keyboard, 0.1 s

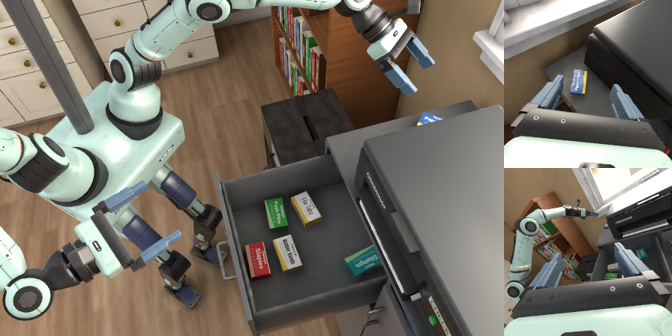R -228 604 350, 78 8 63, 57 36 -74, 94. L 298 669 701, 63 63 -44, -58 1 -82, 87. Camera 1682, -9 81 58, 99 11 0

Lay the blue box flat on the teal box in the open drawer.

L> d7 f11 s1 x3
